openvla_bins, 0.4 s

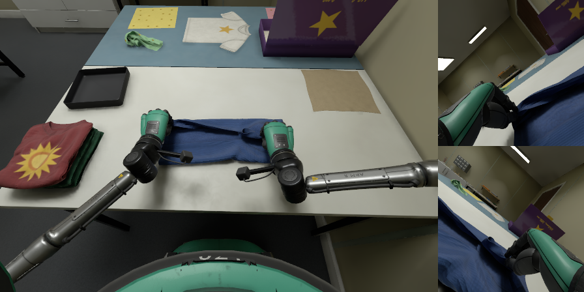R 141 -33 578, 0 -6 100, 0 -100 -6, 0, tips 14 40 125, 21 50 126, 4 49 126, -13 47 122, -28 49 109. L -164 -75 613, 0 -10 100, 0 100 10, 0, tips 15 -38 125, 22 -51 126, 2 -48 125, -12 -47 122, -28 -49 109. Base. Head 0 51. Camera 1297, 0 -54 -84

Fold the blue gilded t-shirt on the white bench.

127 129 129 117 128 128 42 125 92 141 130 154 136 127 148 132 128 146 129 127 144 128 128 128 128 117 128 128 46 125 165 141 131 99 136 128 106 132 128 114 128 127 113 128 128 128 128 128 128
